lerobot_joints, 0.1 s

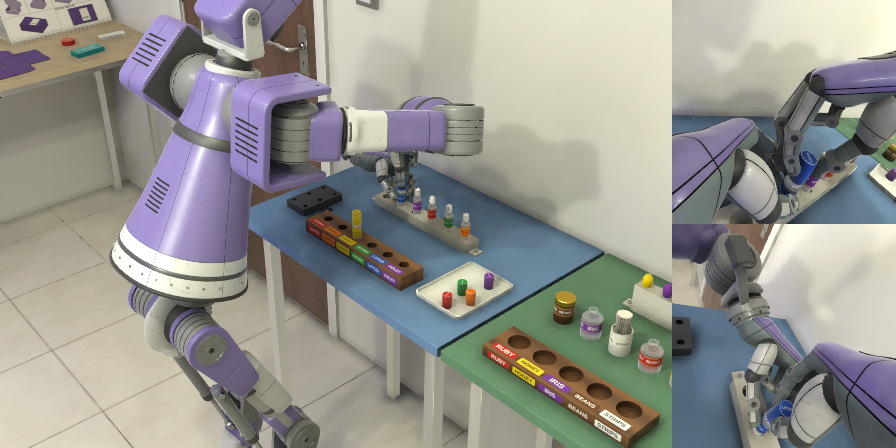R joints 103 28 -107 100 52 -43 48, 500 16 910, 0 -1 -100, 74 67 -1, 11, tips 13 33 123, 24 59 125, 6 61 125, -11 43 56. L joints 62 36 -66 73 125 -35 -13, 504 20 869, -33 -78 -53, -92 39 0, 14, tips 15 -31 124, 24 -60 126, 6 -60 125, -10 -42 56. Torso joints 478. Base. Camera -742 -1316 1868, 53 68 -51, 78 -63 -3
{"right_j1.pos": 102.7, "right_j2.pos": 28.5, "right_j3.pos": -106.9, "right_j4.pos": 100.0, "right_j5.pos": 51.7, "right_j6.pos": -42.8, "right_j7.pos": 48.0, "right_grip.pos": 12, "right_thumb_x.pos": 13.3, "right_thumb_y.pos": 33.2, "right_thumb_z.pos": 123.4, "right_index_x.pos": 23.6, "right_index_y.pos": 58.8, "right_index_z.pos": 125.1, "right_middle_x.pos": 6.5, "right_middle_y.pos": 60.6, "right_middle_z.pos": 124.8, "right_ring_x.pos": -10.8, "right_ring_y.pos": 43.0, "right_ring_z.pos": 55.7, "left_j1.pos": 62.2, "left_j2.pos": 35.8, "left_j3.pos": -65.5, "left_j4.pos": 73.4, "left_j5.pos": 124.8, "left_j6.pos": -35.4, "left_j7.pos": -13.3, "left_grip.pos": 15, "left_thumb_x.pos": 15.0, "left_thumb_y.pos": -31.0, "left_thumb_z.pos": 123.8, "left_index_x.pos": 24.2, "left_index_y.pos": -59.9, "left_index_z.pos": 125.5, "left_middle_x.pos": 6.4, "left_middle_y.pos": -60.0, "left_middle_z.pos": 125.3, "left_ring_x.pos": -10.0, "left_ring_y.pos": -42.3, "left_ring_z.pos": 55.7, "t1.pos": 478.3, "forward.pos": 0.0, "left.pos": 0.0, "turn_left.pos": 0.0}

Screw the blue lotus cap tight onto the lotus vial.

{"right_j1.pos": 98.1, "right_j2.pos": 25.3, "right_j3.pos": -102.3, "right_j4.pos": 103.2, "right_j5.pos": 37.8, "right_j6.pos": -62.5, "right_j7.pos": 76.6, "right_grip.pos": 0, "right_thumb_x.pos": 19.3, "right_thumb_y.pos": 55.2, "right_thumb_z.pos": 114.4, "right_index_x.pos": 21.4, "right_index_y.pos": 47.0, "right_index_z.pos": 120.8, "right_middle_x.pos": 5.6, "right_middle_y.pos": 49.9, "right_middle_z.pos": 120.4, "right_ring_x.pos": -10.8, "right_ring_y.pos": 43.0, "right_ring_z.pos": 55.6, "left_j1.pos": 62.1, "left_j2.pos": 35.7, "left_j3.pos": -65.4, "left_j4.pos": 73.2, "left_j5.pos": 124.9, "left_j6.pos": -35.5, "left_j7.pos": -13.5, "left_grip.pos": 0, "left_thumb_x.pos": 16.1, "left_thumb_y.pos": -41.0, "left_thumb_z.pos": 121.2, "left_index_x.pos": 22.8, "left_index_y.pos": -53.0, "left_index_z.pos": 123.3, "left_middle_x.pos": 6.0, "left_middle_y.pos": -54.2, "left_middle_z.pos": 123.0, "left_ring_x.pos": -10.0, "left_ring_y.pos": -42.4, "left_ring_z.pos": 55.6, "t1.pos": 478.9, "forward.pos": 0.2, "left.pos": -0.1, "turn_left.pos": 0.0}
